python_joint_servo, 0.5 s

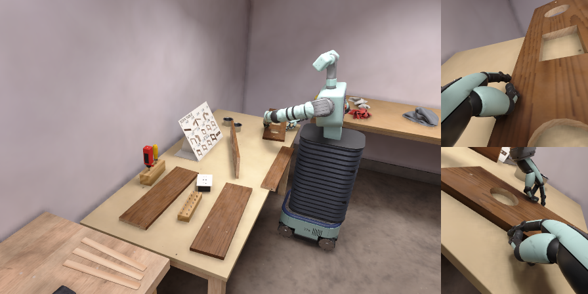R joints -22 43 -8 131 51 -52 33, 299 -251 725, -1 31 -95, 98 17 4, 0, tips 28 65 79, 31 80 105, 5 34 54. L joints 77 6 -86 60 70 -35 54, 484 -186 726, -21 -23 -95, -75 66 0, 0, tips 27 -66 79, 28 -100 98, 5 -33 54. Torso joints 209. Base. Camera -35 2103 1787, 33 -82 -47, -92 -39 4
right.servo_j([-0.385, 0.757, -0.142, 2.285, 0.898, -0.901, 0.575])
right.gripper.move(0.000)
right.move_thumb(0.028, 0.065, 0.079)
right.move_index(0.031, 0.080, 0.105)
right.move_middle(0.005, 0.034, 0.054)
left.servo_j([1.340, 0.108, -1.497, 1.040, 1.215, -0.613, 0.934])
left.gripper.move(0.000)
left.move_thumb(0.027, -0.066, 0.079)
left.move_index(0.028, -0.100, 0.098)
left.move_middle(0.005, -0.033, 0.054)
torso.move(0.209)
base.move(0.000, 0.000, 0.000)

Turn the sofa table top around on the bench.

right.servo_j([-0.337, 0.724, -0.170, 2.288, 0.874, -0.963, 0.624])
right.move_thumb(0.027, 0.066, 0.079)
right.move_index(0.028, 0.110, 0.092)
left.servo_j([1.357, 0.052, -1.496, 0.951, 1.335, -0.587, 0.768])
left.move_index(0.033, -0.081, 0.104)
